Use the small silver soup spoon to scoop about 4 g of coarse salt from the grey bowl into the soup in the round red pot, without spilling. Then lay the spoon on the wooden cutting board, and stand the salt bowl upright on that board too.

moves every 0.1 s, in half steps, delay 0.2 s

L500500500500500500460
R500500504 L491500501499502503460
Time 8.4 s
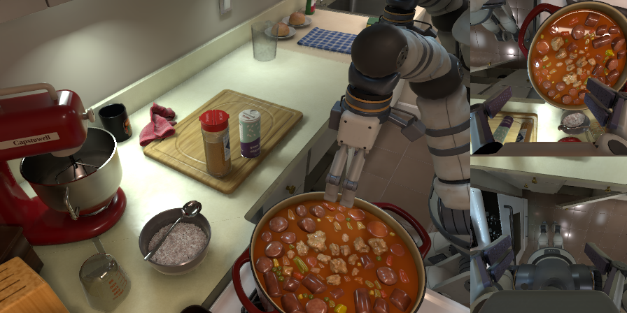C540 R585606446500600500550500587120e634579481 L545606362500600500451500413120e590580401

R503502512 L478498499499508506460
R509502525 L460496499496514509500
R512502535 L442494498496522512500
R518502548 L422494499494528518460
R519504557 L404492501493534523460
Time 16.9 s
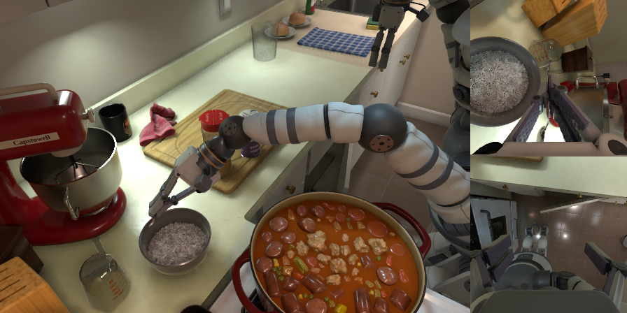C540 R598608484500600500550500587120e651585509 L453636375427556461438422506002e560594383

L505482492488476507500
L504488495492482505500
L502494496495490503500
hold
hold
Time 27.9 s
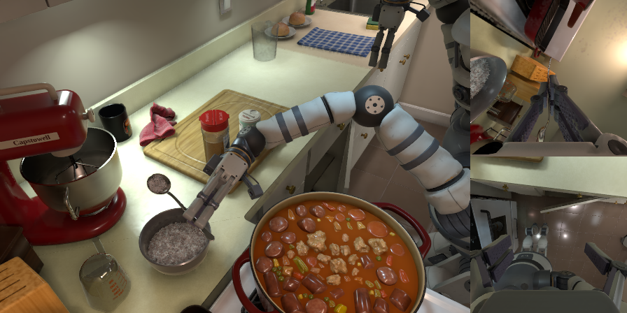C540 R598608485500600500550500587120e651585509 L475627360450511414536412468002e568602412

L481448462498548478500e543430452
L482444459497550476500e539432438
L484446458495548477500
L487454456495546480500e526458444
L494464449496540486500e504494491
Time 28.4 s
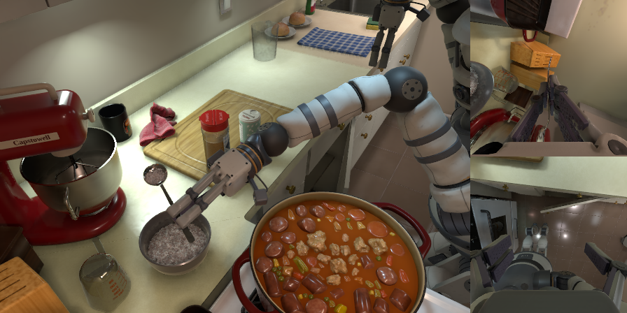C540 R598608484500600500550500587120e651584509 L470615351425520437507407463002e577587403

L507476444496532490500e480530540
L520488441493522497500
L528498435492514503500
L536510426491506512500
L546520419492500517500
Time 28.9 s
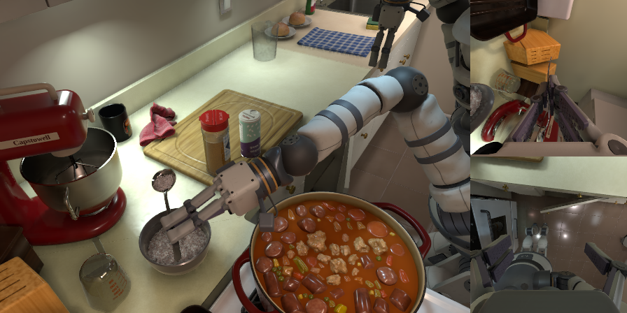C540 R598608485500600500550500587120e651584509 L472609338412526459488406467002e577587402

L555524426492500517500
L559524435493506516500
L563520449496516512500
L567516463495524508500
L571510482498534504500e494474438
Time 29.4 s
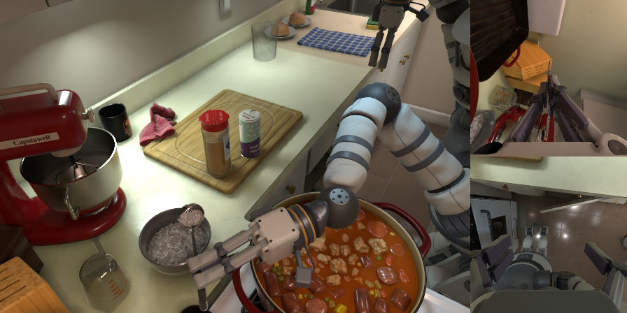C540 R598608485500600500550500587120e651584509 L484613321408512462498403474002e567596404

L573508497500544500500e492476430
L574504508497550495500e490480424
L571500512495550492500e496480425
L567496513488544489500
L561492511483536484500
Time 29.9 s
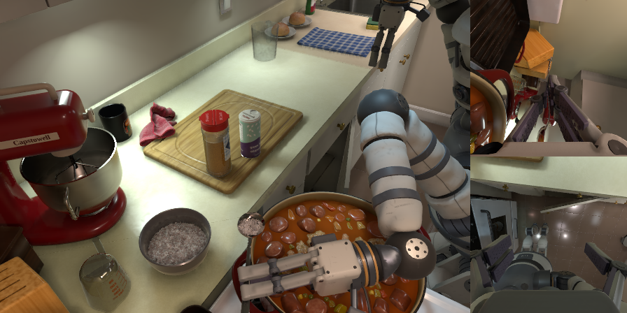C540 R598608484500600500550500587120e651584509 L504614319401510496491402481002e564591386

L552486508474526481500
L544484503466518479500
L533482500458510479500
L528482499455504476500
L522482501451500474500
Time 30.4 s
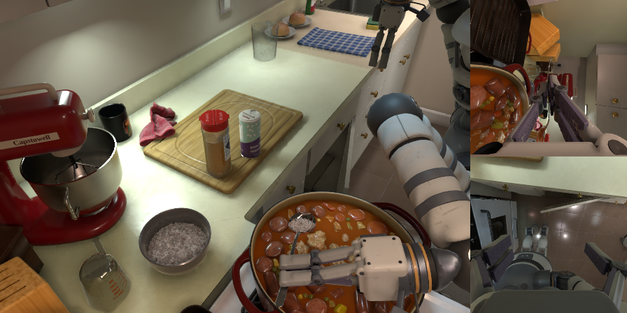C540 R598608484500600500550500587120e651585509 L516611320404526511475404509002e565588381

L519482504450500472500
L514484508450500472500e500510542
L509484511452500471500e506508548
L504486514453498473500
L499488517453498470500
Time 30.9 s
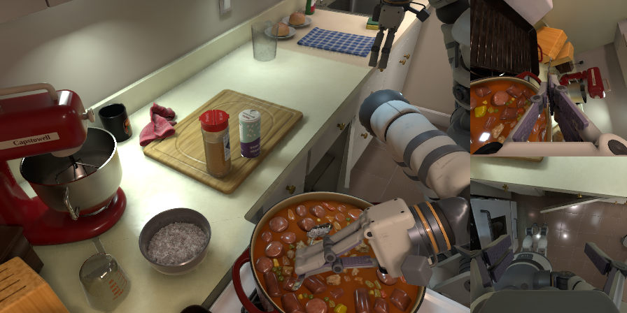C540 R598608484500600500550500587120e651584509 L521606321413548495455423546002e565591390

L493490519453498470500e501526554
L491490520453498470500e504526552
L489488524453498470500e499534552
L487490525453496470500
L483492525455498469500
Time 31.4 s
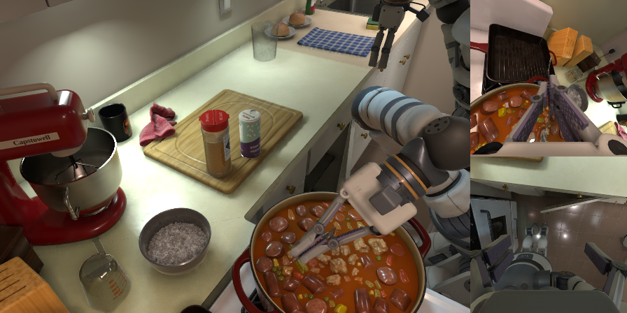C540 R598608485500600500550500587120e651585509 L520604326427562471439461569002e565598403

L484496524459498472500
L487496520464498476500
L487496517470498481500
L491498512477500486500
L495498510484500489500
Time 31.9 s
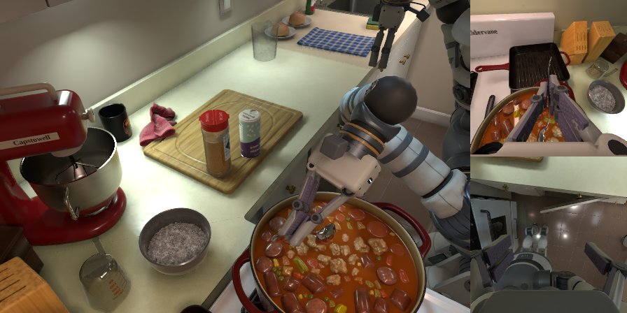C540 R598608485500600500550500587120e651585509 L516602331441563450433497574002e562607410

L497500507491500494500
hold
hold
L499500498500500500500
hold
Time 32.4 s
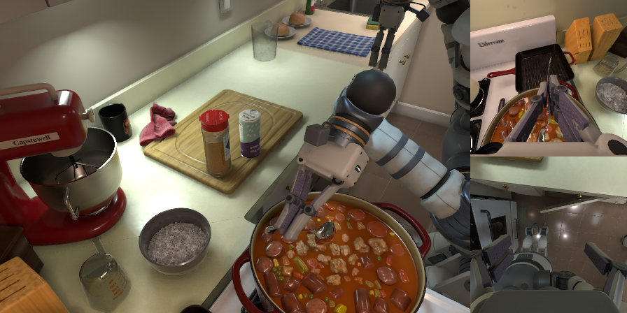C540 R598608484500600500550500587120e651585509 L515602333446562443433509574002e562612413

hold
hold
hold
hold
hold
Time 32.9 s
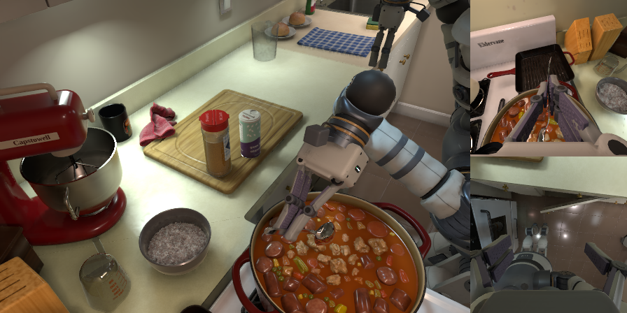C540 R598608484500600500550500587120e651585509 L515602333446562443433509574002e561612413

hold
hold
hold
hold
hold
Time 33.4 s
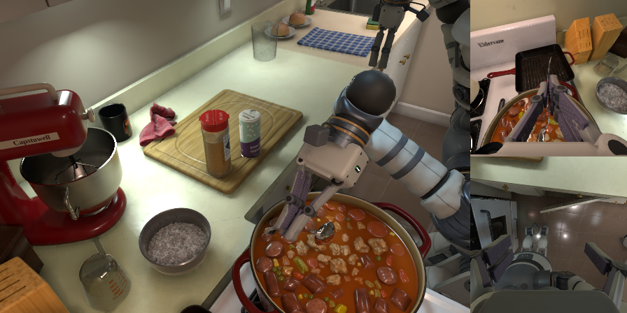C540 R598608484500600500550500587120e651585509 L515602333446562443433509574002e561612413

hold
hold
hold
hold
hold
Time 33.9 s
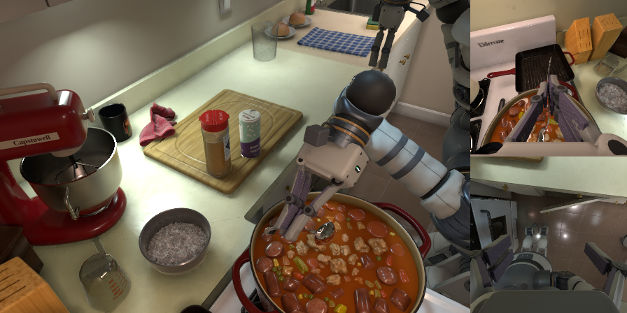C540 R598608484500600500550500587120e651585509 L515602333446562443433509574002e561612413

hold
hold
hold
hold
hold
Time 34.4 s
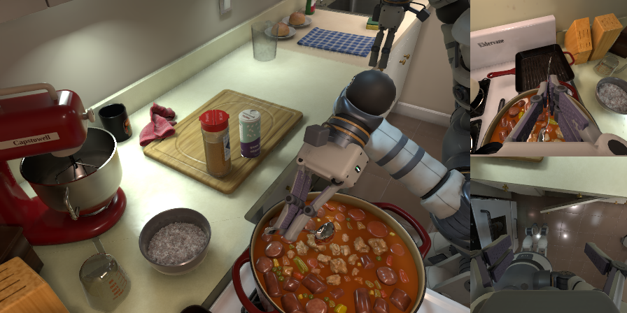C540 R598608484500600500550500587120e651585509 L515602333446562443433509574002e561612413

hold
hold
hold
hold
hold
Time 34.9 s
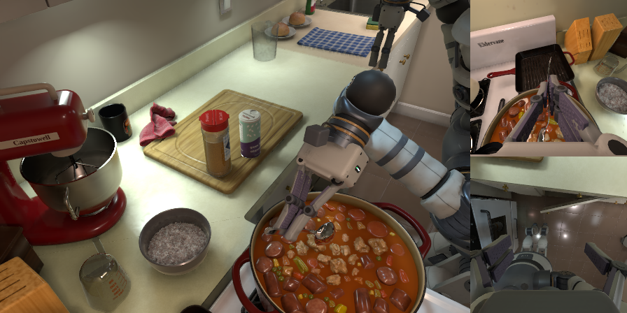C540 R598608484500600500550500587120e651585509 L515602333446562443433509574002e561612413

hold
hold
hold
hold
hold
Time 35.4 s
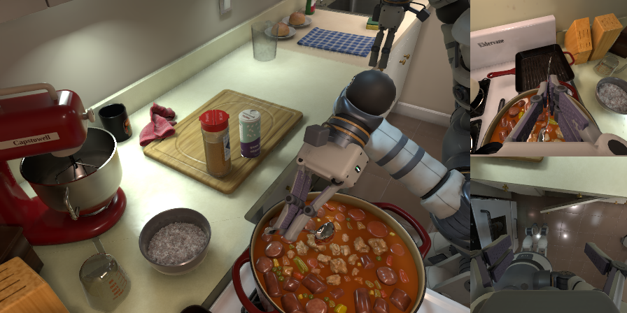C540 R598608484500600500550500587120e651585509 L515602333446562443433509574002e561612413

hold
hold
hold
hold
hold
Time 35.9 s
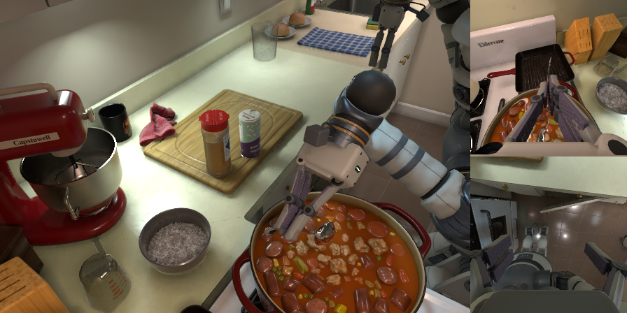C540 R598608484500600500550500587120e651585509 L515602333446562443433509574002e561612413

hold
hold
hold
hold
hold
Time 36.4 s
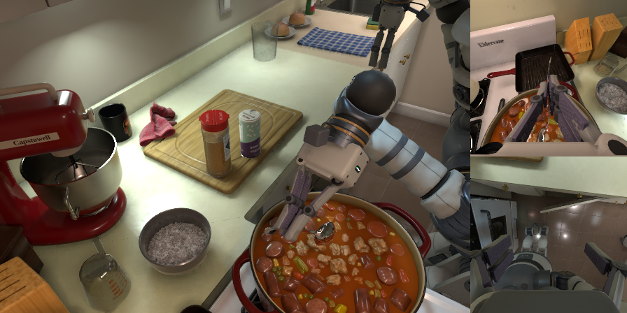C540 R598608484500600500550500587120e651585509 L515602333446562443433509574002e561612413

hold
hold
hold
hold
hold
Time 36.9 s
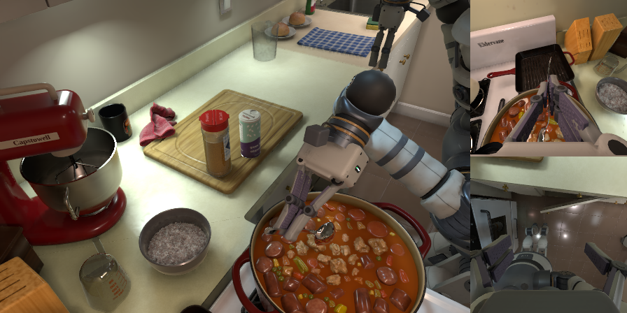C540 R598608484500600500550500587120e651585509 L515602333446562443433509574002e561612413

hold
hold
hold
hold
hold
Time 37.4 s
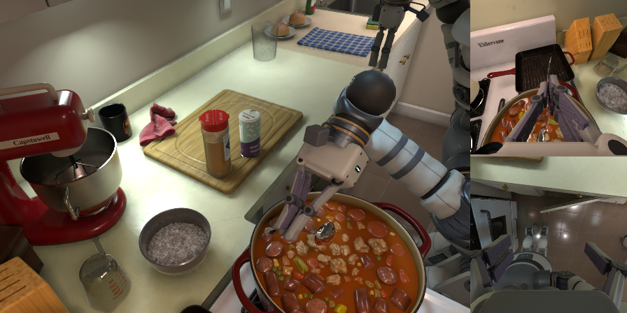C540 R598608484500600500550500587120e651585509 L515602333446562443433509574002e561612413

hold
hold
hold
hold
hold
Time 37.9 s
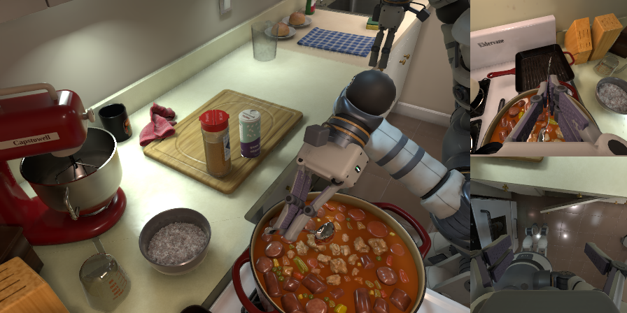C540 R598608484500600500550500587120e651585509 L515602333445562443433509574002e561612413

hold
hold
hold
hold
hold
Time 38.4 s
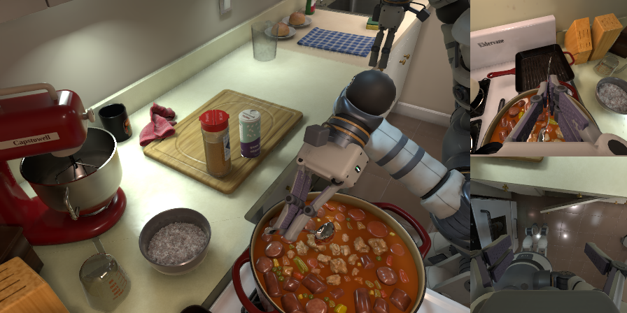C540 R598608484500600500550500587120e651585509 L515602333446562443433509574002e561612413

hold
hold
hold
hold
hold
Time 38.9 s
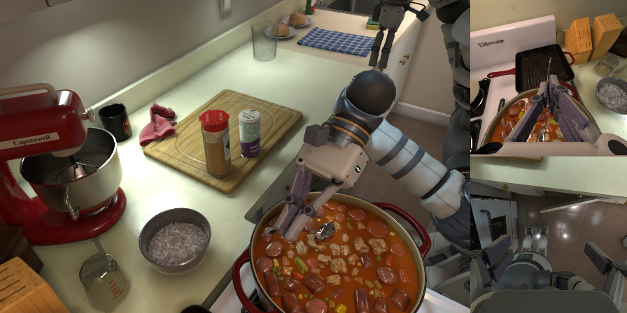C540 R598608484500600500550500587120e651585509 L515602333446562443433509574002e561612413

hold
hold
hold
hold
hold
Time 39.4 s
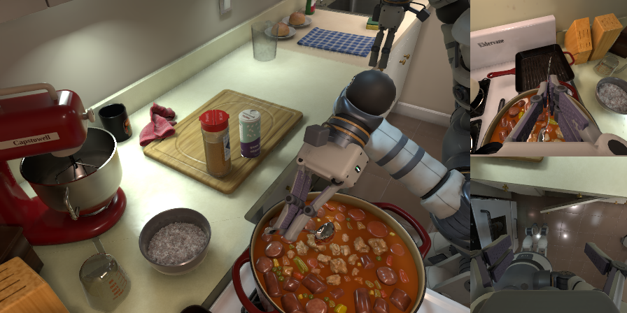C540 R598608484500600500550500587120e651585509 L515602333446562443433509574002e561612413

hold
hold
hold
hold
hold
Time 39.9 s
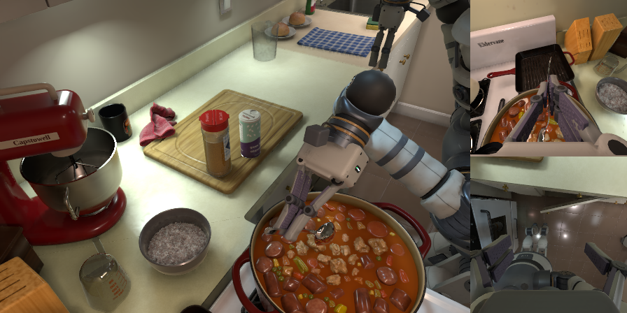C540 R598608484500600500550500587120e651585509 L515602333446562443433509574002e561612413

hold
hold
hold
hold
hold
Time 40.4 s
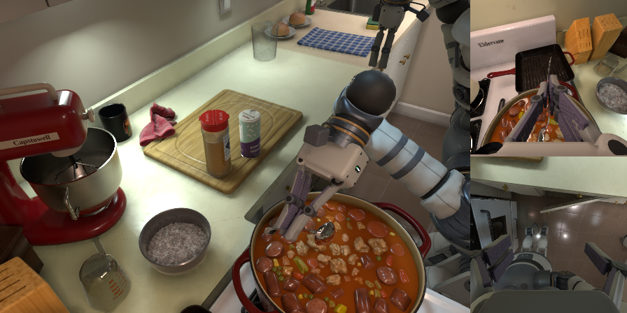C540 R598608484500600500550500587120e651585509 L515602333446562443433509574002e561612413

hold
hold
hold
hold
hold
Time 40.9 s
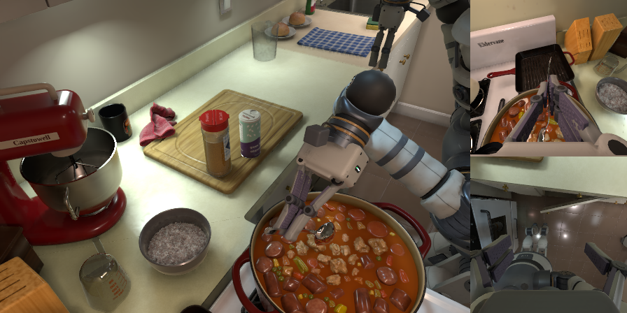C540 R598608484500600500550500587120e651585509 L515602333446562443433509574002e561612413

hold
hold
hold
hold
hold
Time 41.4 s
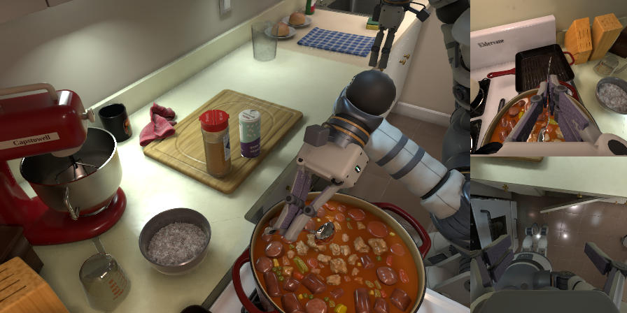C540 R598608484500600500550500587120e651585509 L515602333446562443433509574002e561612413

hold
hold
hold
hold
hold
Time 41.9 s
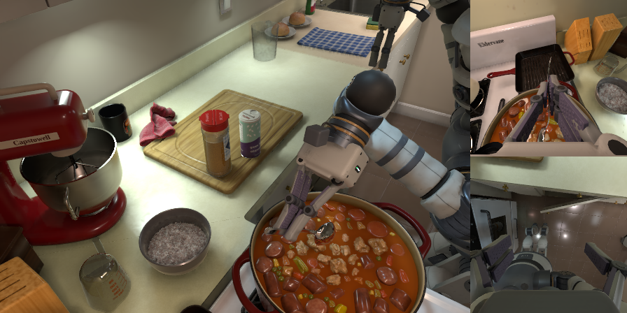C540 R598608484500600500550500587120e651585509 L515602333446562443433509574002e561612413

hold
hold
hold
hold
hold
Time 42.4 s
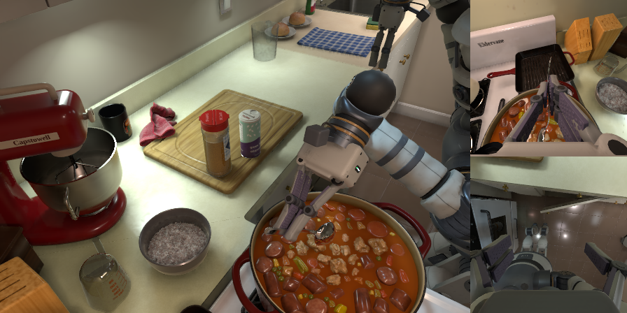C540 R598608484500600500550500587120e651585509 L515602333446562443433509574002e561612413

hold
hold
hold
hold
hold
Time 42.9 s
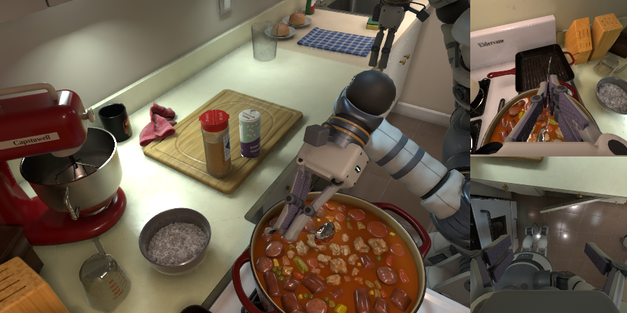C540 R598608484500600500550500587120e651585509 L515602333446562443433509574002e561612413

hold
hold
hold
hold
hold
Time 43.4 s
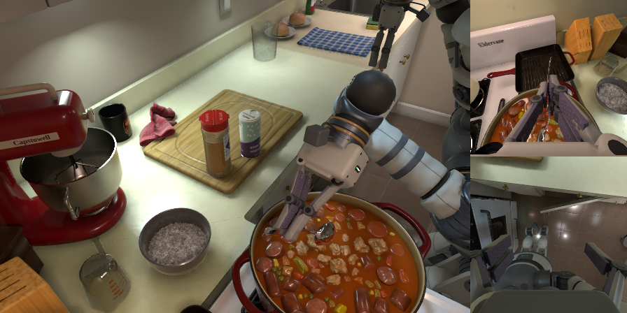C540 R598608484500600500550500587120e651585509 L515602333446562443433509574002e561612413

hold
hold
hold
hold
hold
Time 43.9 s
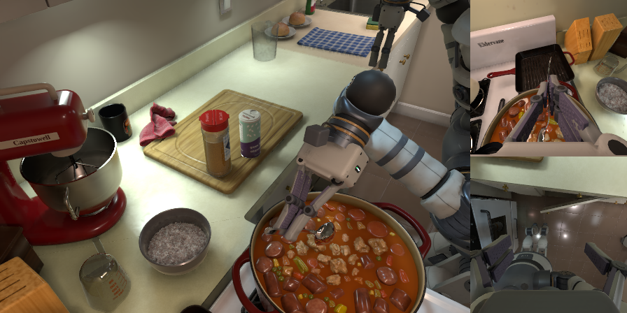C540 R598608484500600500550500587120e651585509 L515602333446562443433509574002e561612413

hold
hold
hold
hold
hold
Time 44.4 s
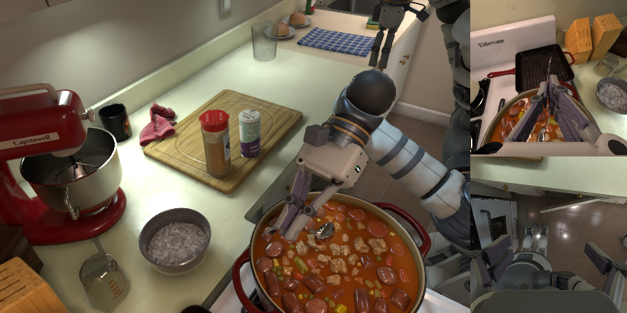C540 R598608484500600500550500587120e651585509 L515602333446562443433509574002e561612413

hold
hold
hold
hold
hold
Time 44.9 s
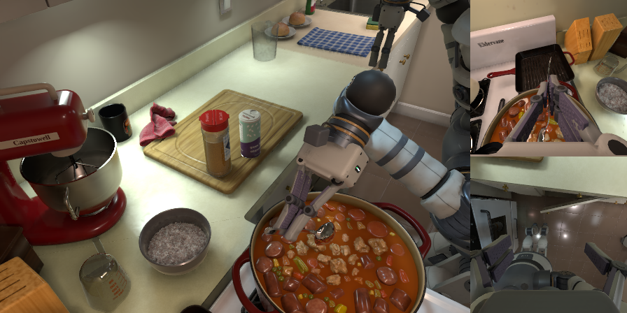C540 R598608484500600500550500587120e651585509 L515602333446562443433509574002e561612413

hold
hold
hold
hold
hold
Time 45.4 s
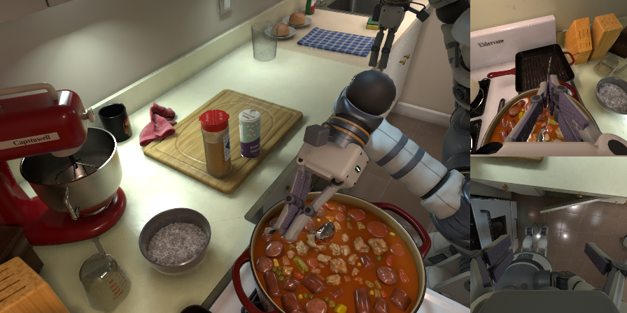C540 R598608484500600500550500587120e651585509 L515602333446562443433509574002e561612413

hold
hold
hold
hold
hold
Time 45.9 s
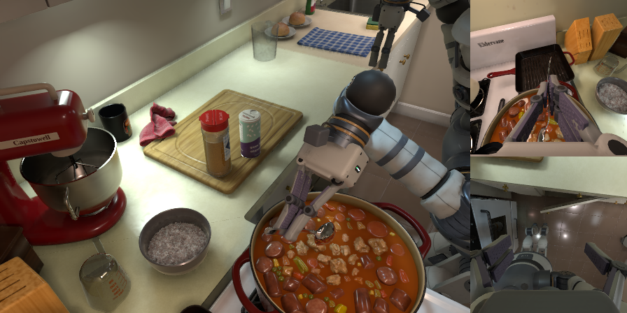C540 R598608484500600500550500587120e651585509 L515602333446562443433509574002e561612413

hold
hold
hold
hold
hold
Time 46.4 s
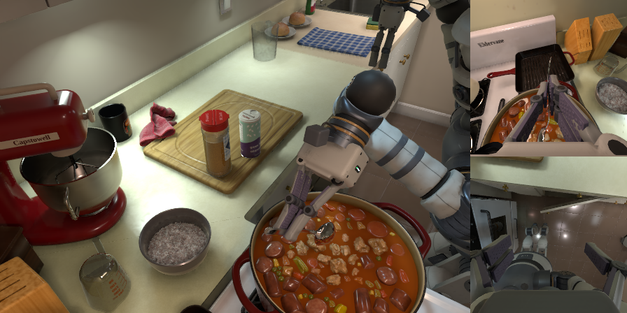C540 R598608484500600500550500587120e651585509 L515602333446562443433509574002e561612413

hold
hold
hold
hold
hold
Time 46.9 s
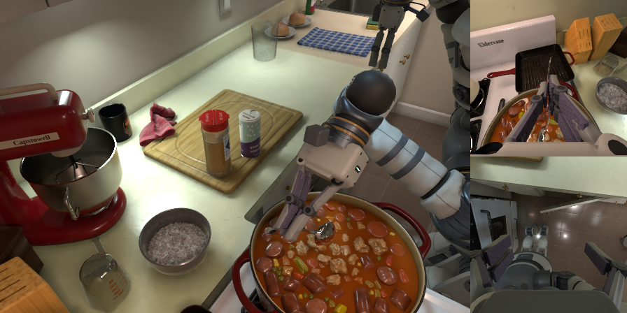C540 R598608484500600500550500587120e651585509 L515602333446562443433509574002e561612413

hold
hold
hold
hold
hold
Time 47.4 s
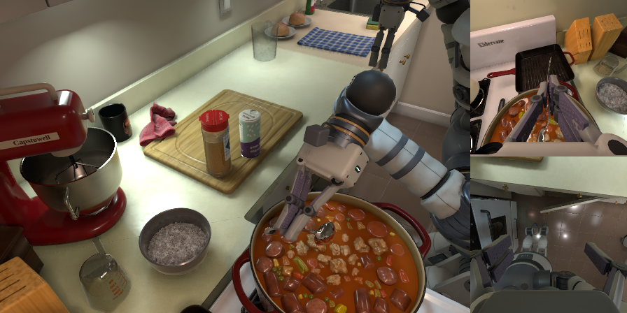C540 R598608484500600500550500587120e651585509 L515602333446562443433509574002e561612413

hold
hold
hold
hold
hold
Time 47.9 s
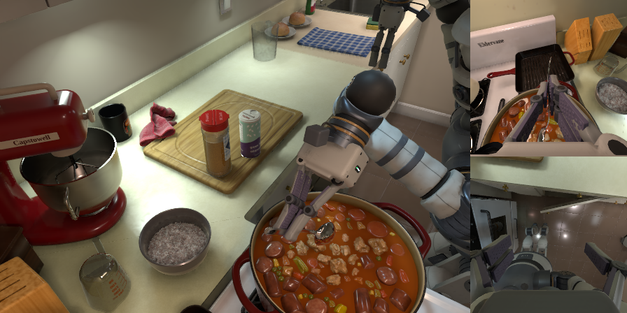C540 R598608484500600500550500587120e651585509 L515602333446562443433509574002e561612413

hold
hold
hold
hold
hold
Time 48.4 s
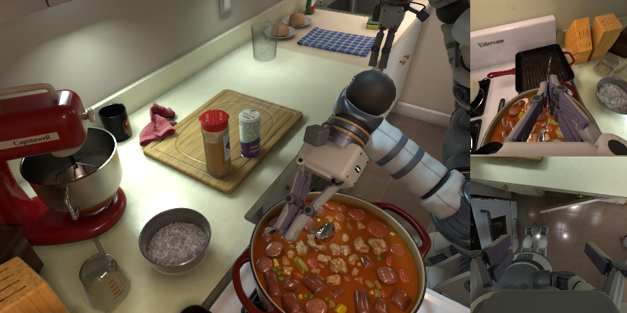C540 R598608484500600500550500587120e651585509 L515602333446562443433509574002e561612413

hold
hold
hold
hold
hold
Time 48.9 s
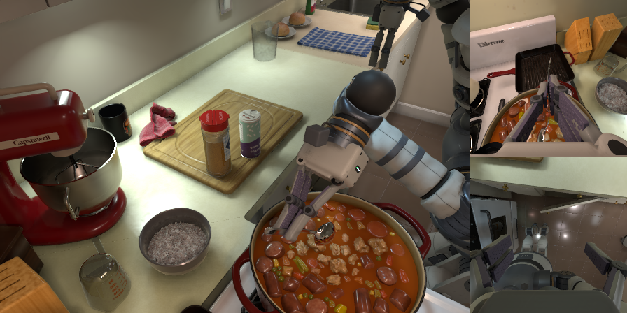C540 R598608484500600500550500587120e651585509 L515602333446562443433509574002e561612413

hold
hold
hold
hold
hold
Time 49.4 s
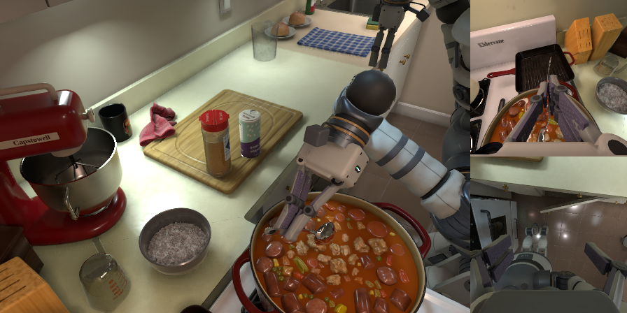C540 R598608484500600500550500587120e651585509 L515602333446562443433509574002e561612413

hold
hold
hold
hold
hold
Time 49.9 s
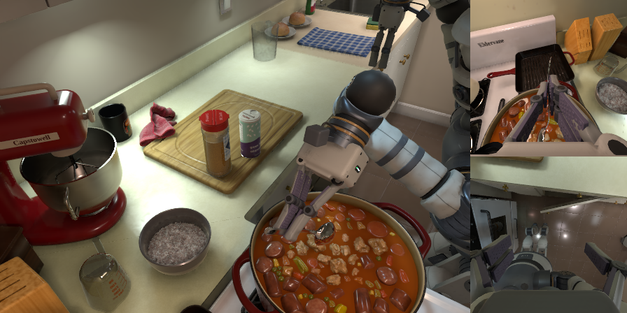C540 R598608484500600500550500587120e651585509 L515602333446562443433509574002e561612413

hold
hold
hold
hold
hold
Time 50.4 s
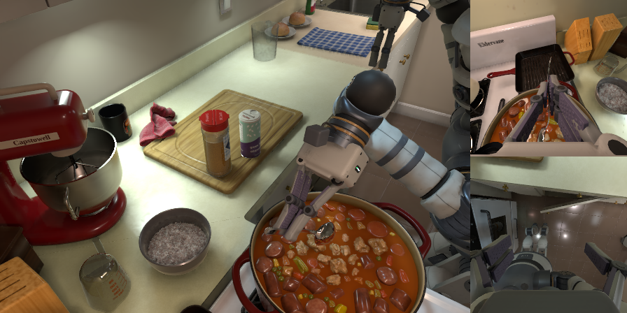C540 R598608484500600500550500587120e651585509 L515602333445562443433509574002e561612413

hold
hold
hold
hold
hold
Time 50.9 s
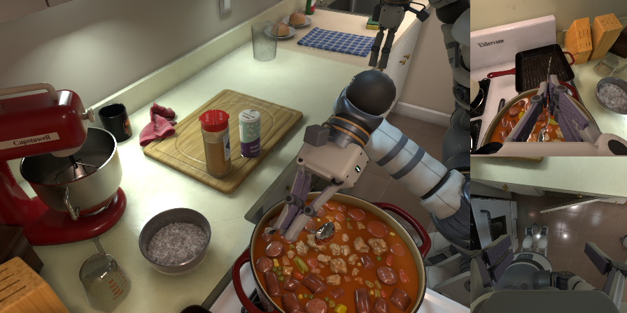C540 R598608484500600500550500587120e651585509 L515602333446562443433509574002e561612413

hold
hold
hold
hold
hold
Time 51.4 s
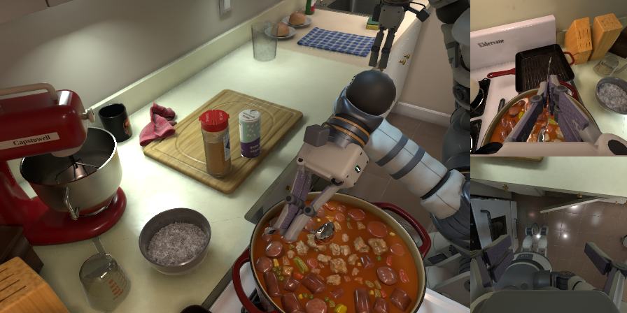C540 R598608484500600500550500587120e651585509 L515602333446562443433509574002e561612413

hold
hold
hold
hold
hold
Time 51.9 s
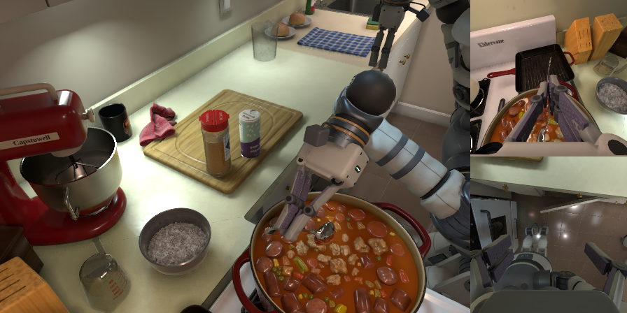C540 R598608484500600500550500587120e651585509 L515602333446562443433509574002e561612413

hold
hold
hold
hold
hold
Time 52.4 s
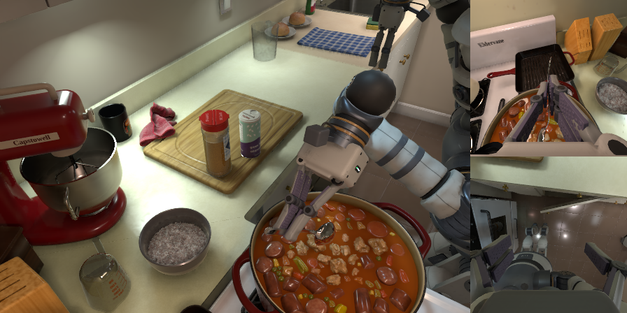C540 R598608484500600500550500587120e651585509 L515602333446562443433509574002e561612413

hold
hold
hold
L492496503503502505500
L482490504507504512500
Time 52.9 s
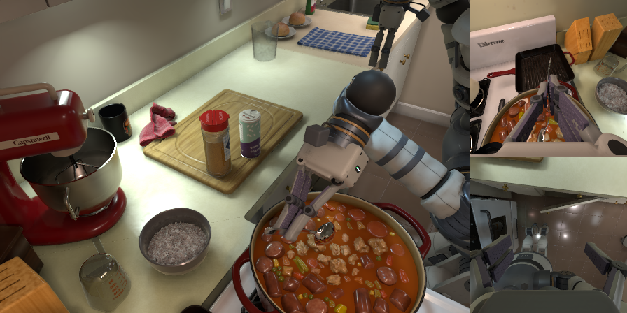C540 R598608484500600500550500587120e651585509 L515602333445562443433509574002e561612413

L468484506513508520500
L455480507518512529500
L443476510523514537500
L432470512527516547500
L421464516531520554500
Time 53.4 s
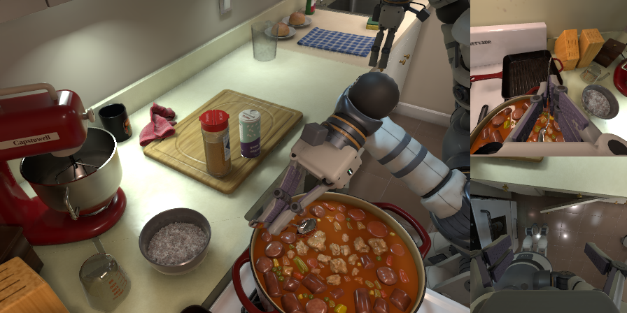C540 R598608484500600500550500587120e651585509 L507598334431557455439488578002e562608411

L412458517534522559500
L407456518536524562500e491488475
L409456517537524564500
L410454518539522563500
L413456523540520560500
